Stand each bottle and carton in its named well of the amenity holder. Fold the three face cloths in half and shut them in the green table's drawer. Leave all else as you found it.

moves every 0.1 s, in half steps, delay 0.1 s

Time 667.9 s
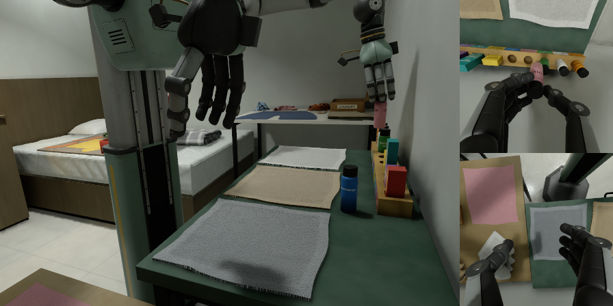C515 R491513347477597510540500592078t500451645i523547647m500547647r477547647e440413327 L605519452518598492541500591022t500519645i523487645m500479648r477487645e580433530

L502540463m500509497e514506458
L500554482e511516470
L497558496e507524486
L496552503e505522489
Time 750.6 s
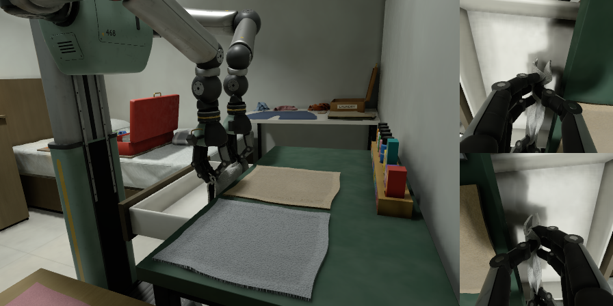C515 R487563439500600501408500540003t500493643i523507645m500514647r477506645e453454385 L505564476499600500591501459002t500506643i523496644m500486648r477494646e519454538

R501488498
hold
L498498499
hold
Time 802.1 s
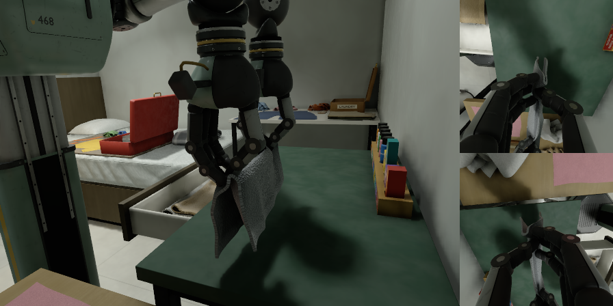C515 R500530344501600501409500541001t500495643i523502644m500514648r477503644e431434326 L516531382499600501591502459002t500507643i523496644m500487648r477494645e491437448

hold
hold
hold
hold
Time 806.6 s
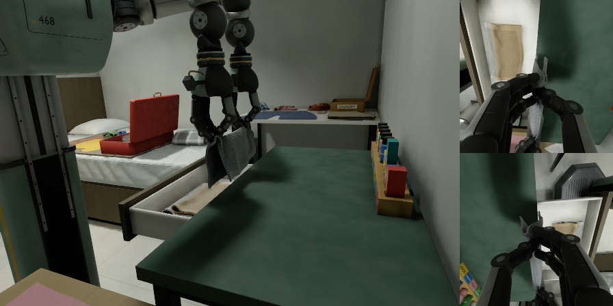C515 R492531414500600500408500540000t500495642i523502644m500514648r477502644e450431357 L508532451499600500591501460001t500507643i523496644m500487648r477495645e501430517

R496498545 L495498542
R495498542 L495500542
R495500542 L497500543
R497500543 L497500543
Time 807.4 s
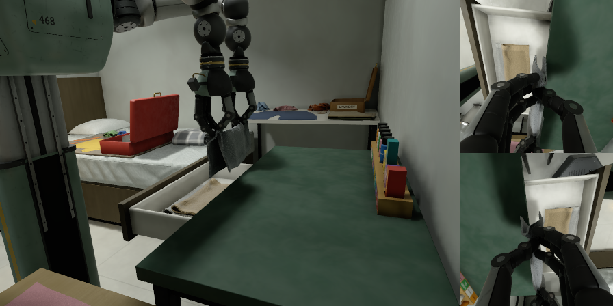C515 R491532433500600500408500540000t500495642i523502644m500514648r477502644e455434373 L508533470499600499591501460001t500506643i523496644m500487648r477495645e494431535

R497532523 L496532522
R496538512e505522518 L499538511
R496540503e503518513 L498540504
R496542498 L497542501
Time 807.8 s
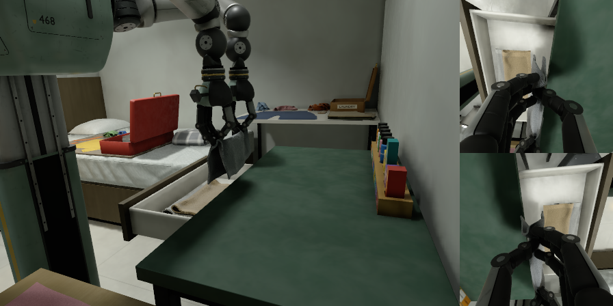C515 R491540438500600501408500540000t500495642i523502644m500514648r477502644e456438379 L508541475499600500591501460001t500506643i523496644m500487648r477495645e492435539

R496542498 L496540498
R496542498e502540505 L496540498
R496544498 L496542500e507530490
R496544498 L498544499
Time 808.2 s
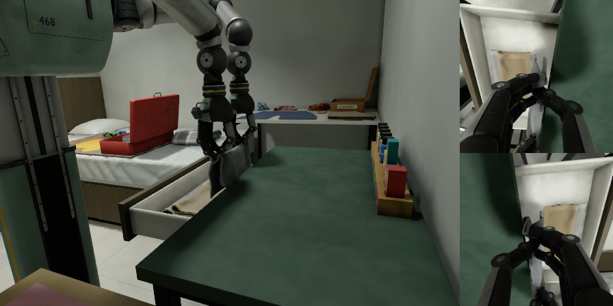C515 R491549438500600501408500540000t500495642i523502644m500514648r477502644e456445380 L507550475498600500591501459001t500506643i523496644m500487648r477495645e494440537

R496540500 L498540499
R496532498 L498530499
R496522498 L496522500
R498510499 L496510500
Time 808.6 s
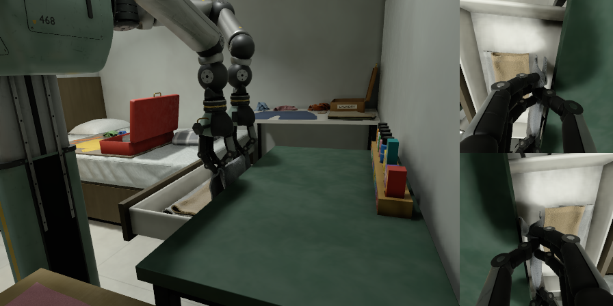C515 R491558438500600501408500540000t500495642i523502644m500514648r477502644e456451381 L507559474498600500591501460001t500506643i523496644m500487648r477495645e495445535

hold
L498498499
R496498498
hold
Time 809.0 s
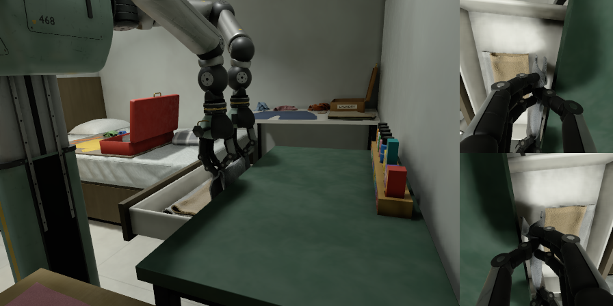C515 R491559438500600501408500540000t500495642i523502644m500514648r477502644e456452382 L507560474499600500591501459001t500506643i523496644m500487648r477495645e495446535

hold
R496498498 L496498498
R496498496 L496498496
hold
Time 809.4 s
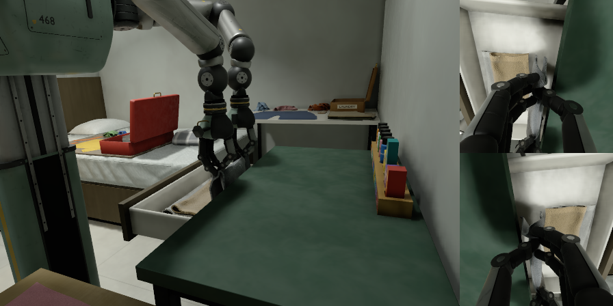C515 R491559438500600501408500540000t500495642i523502644m500514648r477502644e456452382 L507560474499600500591501460001t500506643i523496644m500487648r477495645e495446535

hold
L498496499
hold
hold
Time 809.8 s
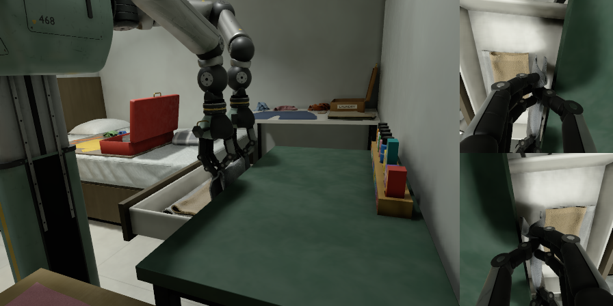C515 R491559438500600501408500540000t500495642i523502644m500514648r477502644e456452381 L507560474499600500591501459001t500506643i523496644m500487648r477495645e495446534

hold
hold
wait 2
R498504499 L498504499
R498512499 L498512499
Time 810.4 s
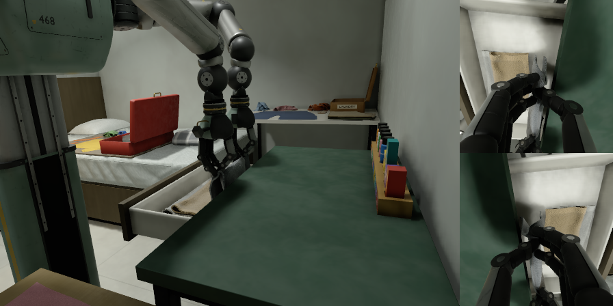C515 R491559438500600501408500540000t500495642i523502644m500514648r477502644e456452381 L507560474499600500591501460001t500506643i523496644m500487648r477495645e495446534

R498518499 L497520501
R496524498 L497524501e500530496
R491526500 L495524502501500498500
R487524505500498500500 L488524505
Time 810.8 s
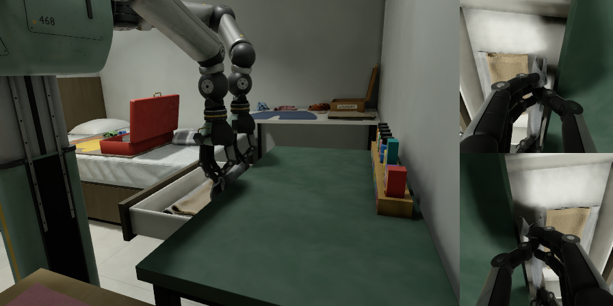C515 R491564437500600501408500540000t500495642i523502644m500514648r477502644e456455382 L507565474498600500591501460001t500506643i523496644m500487648r477495645e496450534

R484522505 L484522505
R481522506 L481522506
R479520507e497526505 L479518507
R477518506e496534500 L479516507
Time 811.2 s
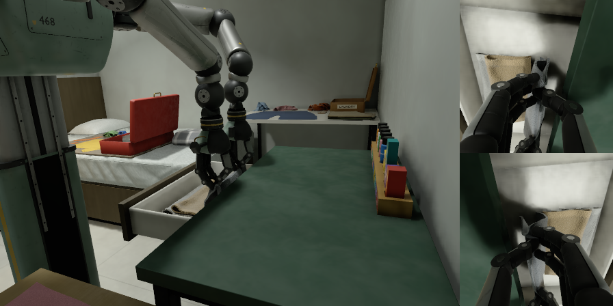C515 R488569439500600501408500539000t500496642i523502644m500514648r477502644e456459383 L504570475499600500591501459001t500506643i523496644m500487648r477495645e495453534

R477516506e492538494 L476516508
R474514507e493536496 L476516508
R473514509e495526502 L476514508
R473514509e496520504 L473512509
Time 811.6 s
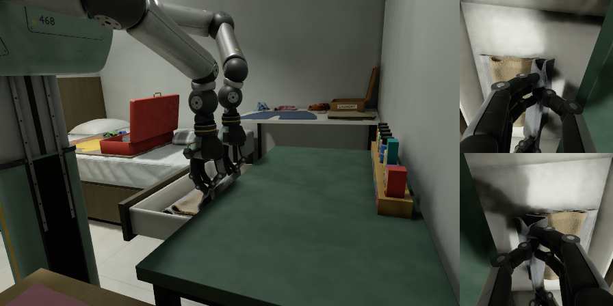C515 R483573441500600501408500539000t500496642i523502644m500514648r477502644e454466382 L500574477499600500591501459001t500506643i523496644m500487648r477495645e494455535

R476514508 L475512510
R476514508 L477514511
R475514510 L475514510
R475512510 L475512510
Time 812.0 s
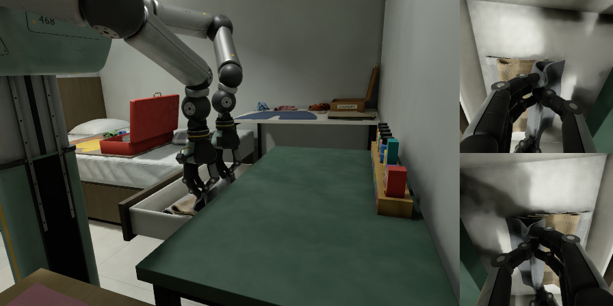C515 R478577443500600501408500540000t500496642i523502644m500514648r477502644e453469382 L494577480499600500591501459001t500506643i523496644m500487648r477495645e493457537

R474512507 L473512509e492516507
R474512507 L473512509e488522510
R473512509 L476512508e488522512
R472512511 L475512510500500500500
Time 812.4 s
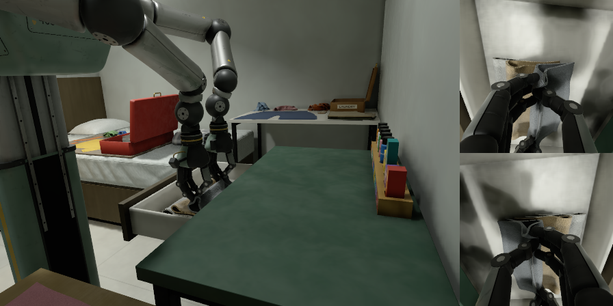C515 R473580445500600501408500540000t500496642i523502644m500514648r477502644e453472383 L489581482499600500591501459001t500506643i523496644m500487648r477495645e491460539

R475512510 L473510509
R476510508 L473508509
R477506506 L478506509
R481504506 L484504505
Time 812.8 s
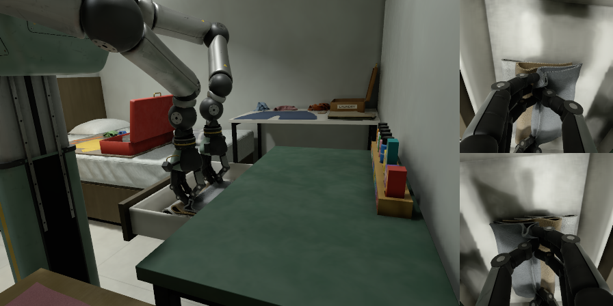C515 R468582447500600501408500540000t500496642i523502644m500514648r477502644e452475384 L484583484499600500591501459001t500506643i523496644m500487648r477495645e489463541

L492502503
hold
hold
hold
R494498499t500508496i500501500m500488495r500501500 L493498501t500492496m500511496r500502499
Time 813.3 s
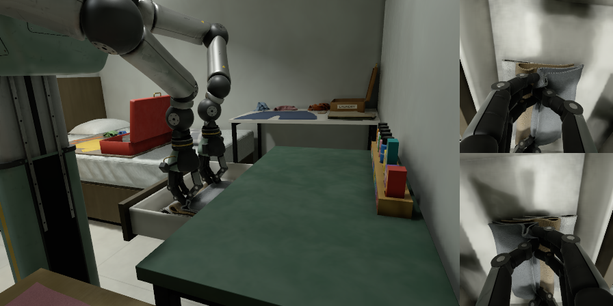C515 R466583448500600501408500540000t500496642i523502644m500514648r477502644e452476385 L483584485499600500591501459001t500506643i523496644m500487648r477495645e489463542

R490498502t500502499i500503501m500491497r500503501 L489498504t500497499i500498501m500508497r500499500
R489498504t500492502i500510503m500498499r500510503 L487498503t500507501i500491502m500500498r500492501
R489498504i500507503m500496499r500507503 L490498502t500506502i500493502m500502499r500494501
R490498502t500489502i500509502m500500498r500509502 L492498503t500510502i500491501m500498499r500491501
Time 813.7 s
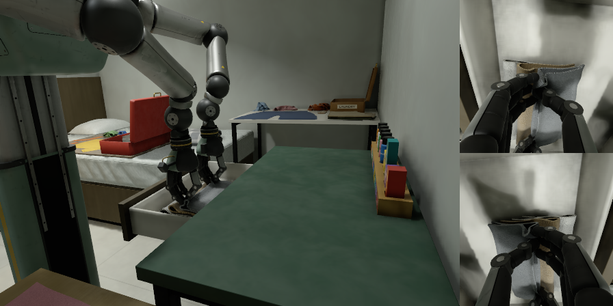C515 R465583449500600501408500540001t500494643i523505645m500513648r477505645e451476385 L482584485499600500591501459003t500508643i523494645m500487647r477493645e488463543

R490500502t500489502i500509501m500505499r500509501 L492498503502500501500t500513502i500492501m500494500r500491501
R490500502502500505500t500490501i500509500m500508500r500509500 L490498502504500506500t500509501i500492501
R490498502505500513500t500494500 L491498500505500512500
R490496502507500517500m500504500 L493498501506500514500i500497500
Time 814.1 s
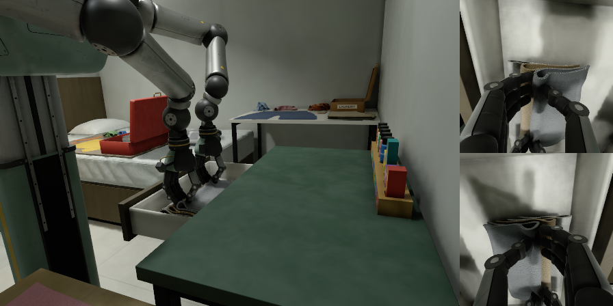C515 R463583449498600501408498540015t500483645i523516647m500515646r477516647e451476385 L480584486497600501591504459018t500519645i523484647m500483646r477483647e489463542

R492498503508500515500 L492496503507500517500
R492498503506500514500 L490496502507500517500
R490498502506500514500 L490498502508500515500
R490498502508500515500 L490498502508500515500
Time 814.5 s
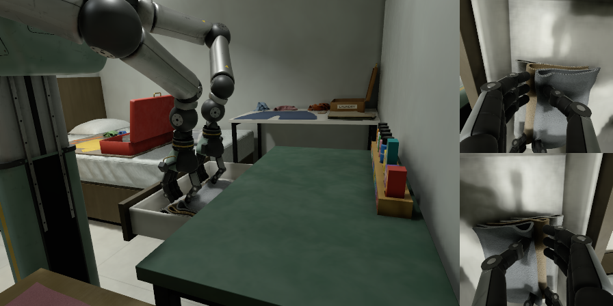C515 R462583450486599506409485539022t500480645i523519647m500519647r477519647e451477384 L478583487485599506590517460022t500521645i523481647m500481647r477481647e491464539

R493496501506500514500t500498500i500502500m500502500r500502500 L491496500506500514500t500501500i500499500m500498500r500498500
R493490501505500509500 L496490500i500498500
R495482502t500498500 L497482501501500503500m500498500
R496474498 L496474500
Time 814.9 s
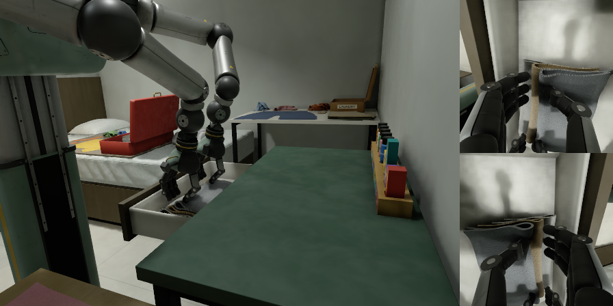C515 R460582451477597511411474538024t500478645i523520647m500520647r477520647e451478383 L477583487476596511588527461023t500522645i523480647m500480647r477480647e493464535

R498468499 L496468498e502480505
R500462500498500495500 L498460499498500495500
R501456498495502488500 L501456498496500489500
R499450497492500485500 L501450498494500486500
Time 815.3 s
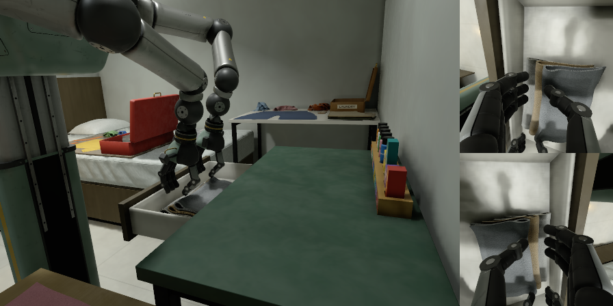C515 R460575451478597510411476538026t500477645i523521647m500521647r477521647e452475381 L477576487477597510588526461025t500522645i523479647m500479647r477479647e492460538

R498448499493500483500 L498448499491500482500
R498452499493500483500 L496452498492500480500
R498452499492500480500e511460510 L496454498494500481500
R497460501493500483500e512452517 L496460498495500484500
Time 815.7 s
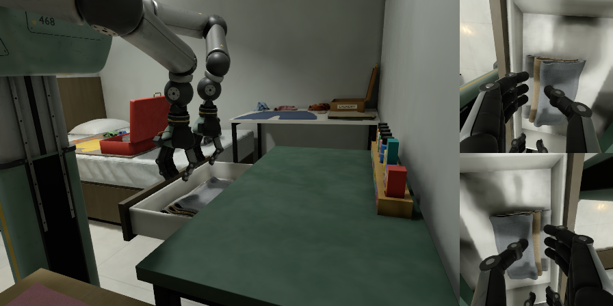C515 R461565451491599505409489539026t500477645i523521647m500521647r477521647e454468380 L477565487489599504591511460025t500522645i523479647m500479647r477479647e487455546

R497468501495500488500e511450519 L497466501495500487500
R496480500496500494500e506468514 L497480501497500492500
hold
hold
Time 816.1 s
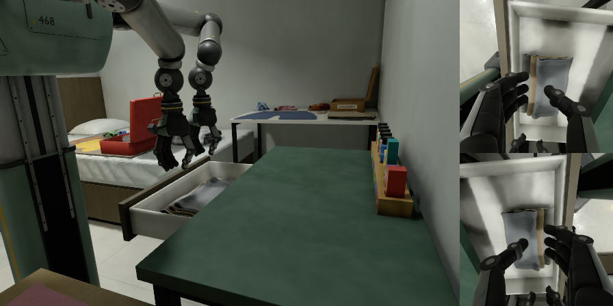C515 R461558451500600501408500540026t500477645i523521647m500521647r477521647e456458383 L477559487499600501591501459025t500522645i523479647m500479647r477479647e484452551

R499500497
B499500500
B493501500
B481504500
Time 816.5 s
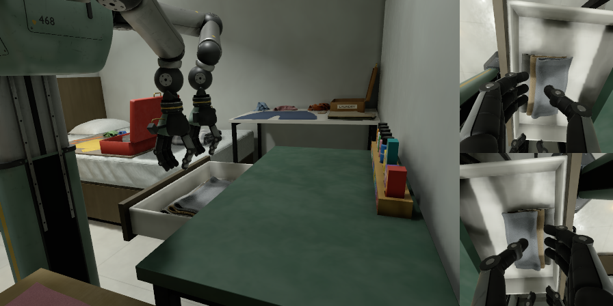C515 R461558450500600501408500540026t500477645i523521647m500521647r477521647e456458383 L478559487499600501591501459025t500522645i523479647m500479647r477479647e484452551

B467507501
B456510501
L491496505498500499500 B447512501
B443513501
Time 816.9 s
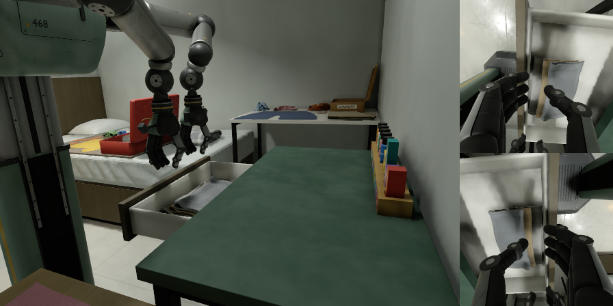C515 R450558458500600501408500540026t500477645i523521647m500521647r477521647e445458391 L467559495499600501591502460025t500522645i523479647m500479647r477479647e472452560

B441513502
B444512501
B449511501
B457509501
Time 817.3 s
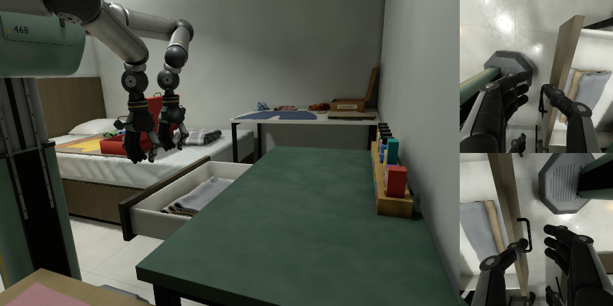C515 R429558475500600500408500539026t500477645i523521647m500521647r477521647e425458406 L445559511499600500592501460025t500522645i523479647m500479647r477479647e451452576

B468507501
B481504501
hold
hold
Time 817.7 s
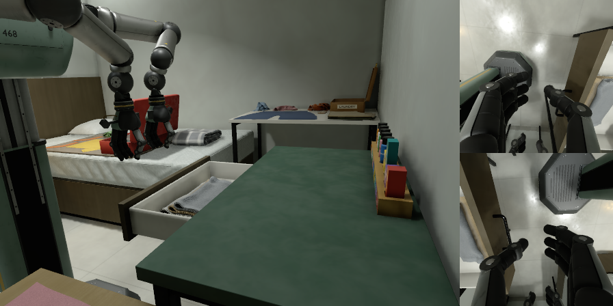C515 R416558484500600500408500539026t500477645i523521647m500521647r477521647e412458415 L433558521499600500592501460025t500522645i523479647m500479647r477479647e439452584

L505506494497498496500t500498500i500501500m500501500r500501500 B500500500
L504512497491496491500t500495500i500504500m500504500r500505500
L498518504487494487500t500494500i500505500m500505500r500506500
L499524502481494484500t500494500i500505500m500505500r500506500
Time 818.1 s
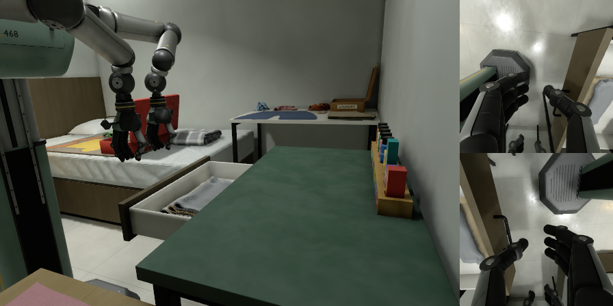C515 R418558483500600501408499539026t500477645i523521647m500521647r477521647e412458416 L435560519502600497592497462022t500521645i523480647m500480647r477480647e437453587

L506528496479492483500t500494500i500505500m500505500r500506500
L509528495482492482500t500495500i500505500m500505500r500506500
L510528494482492482500i500505500m500505500
L509528495480492481500t500497498i500502499m500501499r500502499
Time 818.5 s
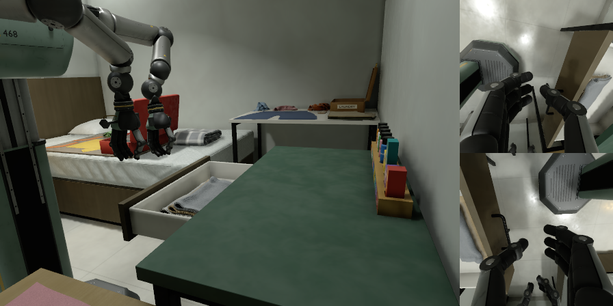C515 R416558484500600500408500539026t500477645i523521647m500521647r477521647e412458416 L436566519514598484593482468010t500514645i523486647m500486647r477488647e427455595

L508528497478492480500t500493498i500503499m500503499r500503499
L508526497480492481500t500499500i500502500m500502500r500501500
L508528497480494481500r500500501e483520507
L511530496480494481500e490528502
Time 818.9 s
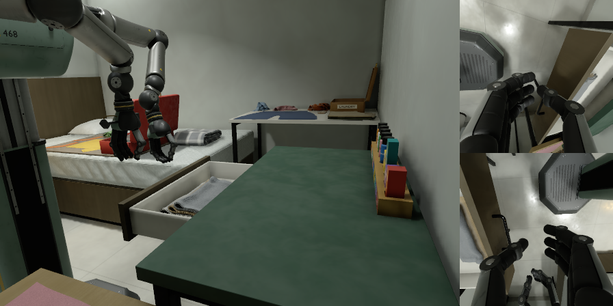C515 R417558484500600500408500539026t500477645i523521647m500521647r477521647e412458416 L438573518528592472591466478002t500509644i523489646m500489646r477491646e421457599

L508530497480492481500r500499500
L509528495478492480500
L509528495480492481500e503546486
L510528494480492481500
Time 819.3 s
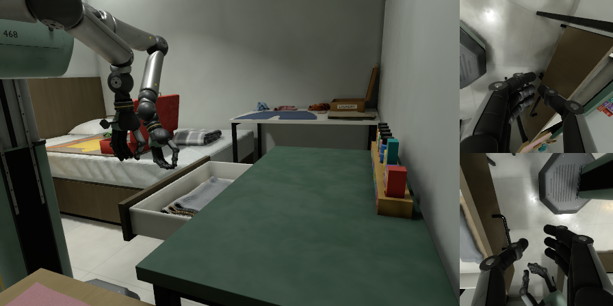C515 R417558484500600501408500539026t500477645i523521647m500521647r477521647e412459416 L441579517541583461587452489003t500511645i523490647m500490646r477490647e421464598

L511528492482494482500
L517530488485496486500
L528530485493496492500
L533530483497498496500
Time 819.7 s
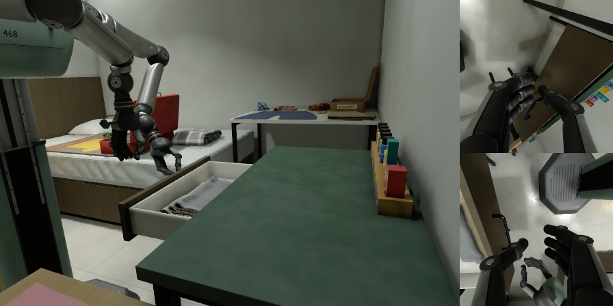C515 R417558484500600500408500539026t500477645i523521647m500521647r477521647e412458416 L445586516552571454581441500003t500511645i523490647m500490646r477490647e422475594

L529522486
L521514488
L510506494
hold
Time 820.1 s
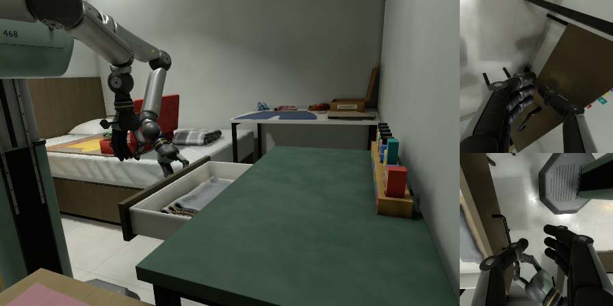C515 R417558484500600501408500539026t500477645i523521647m500521647r477521647e412458416 L452591512554570453580440502003t500511645i523490647m500490646r477490647e424480590

hold
hold
L504498496
L512500495
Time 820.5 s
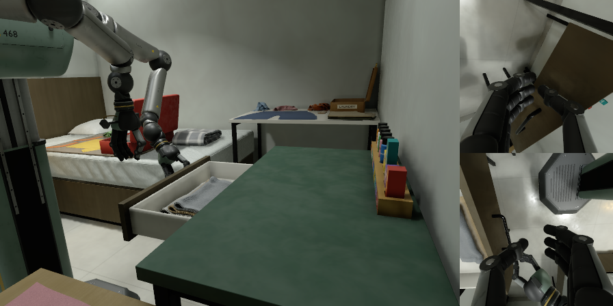C515 R417558484500600500408500539026t500477645i523521647m500521647r477521647e412458416 L452592512554570453580440502003t500511645i523490647m500490646r477490647e424480590

L512500493
L511498492
L510496494
L507498495
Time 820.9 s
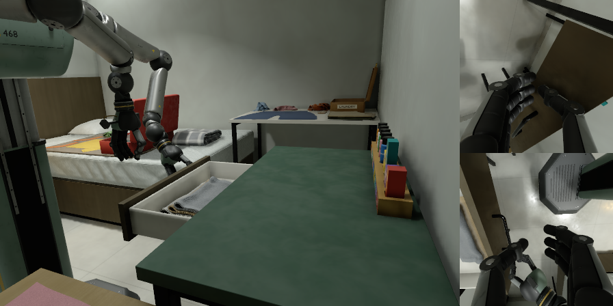C515 R417558484500600501408500539026t500477645i523521647m500521647r477521647e412458416 L456592511554570453580440502003t500511645i523490647m500490646r477490647e425480589

L507498495
L507498495
L509498495
L512498495
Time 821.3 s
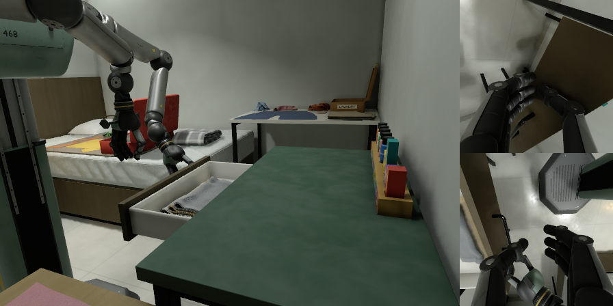C515 R417558484500600501408500539026t500477645i523521647m500521647r477521647e412458416 L458592510554570453580440502003t500511645i523490647m500490646r477490647e426480588

L515498492
L519498489
L524498487t500503501
L529498487t500504501
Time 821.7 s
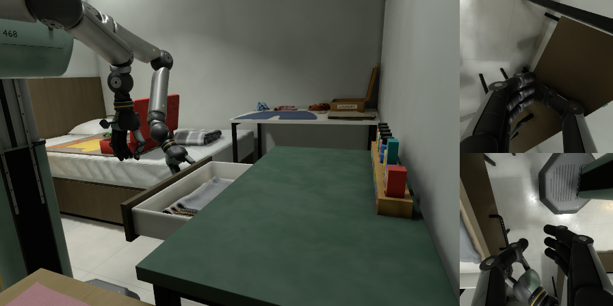C515 R417558484500600500408500539026t500477645i523521647m500521647r477521647e412458416 L461592509554570453580440502001t500509644i523490647m500490646r477490647e427480588

L535496484e518496486
L537496483t500505502
L540496482
L540496482t500506502
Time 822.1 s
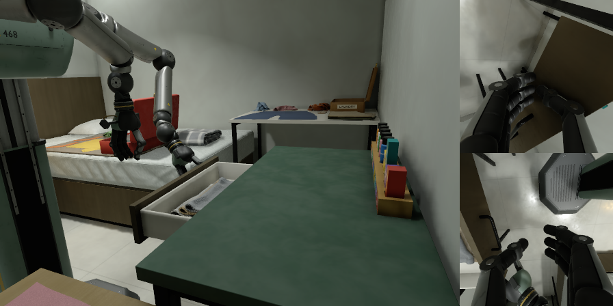C515 R417558484500600501408500539026t500477645i523521647m500521647r477521647e412459416 L468592506554570453580440501001t500509644i523490647m500490646r477490647e429479585

L540496482t500507502
L540496482
L542496483t500507502
L540496482
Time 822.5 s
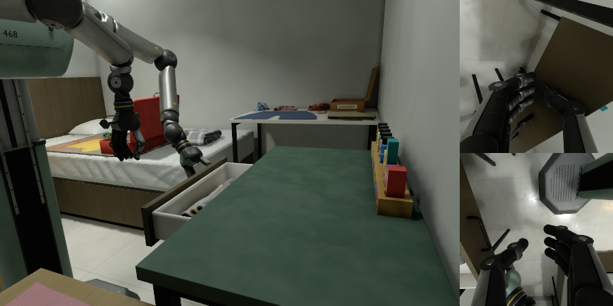C515 R417558484500600500408500539026t500477645i523521647m500521647r477521647e412458416 L476592502554570453580440501002t500511644i523490647m500490646r477490647e432480582

L539496484t500506503
L539494484
L542494483
L542496483
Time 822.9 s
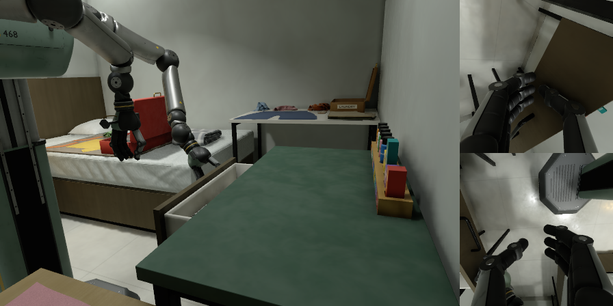C515 R417558484500600500408500539026t500477645i523521647m500521647r477521647e412458416 L484592498554570453580440501004t500512645i523490647m500490646r477490647e434480579

L540496482
L540496482e520500474
L539496484
L540496482t500504501
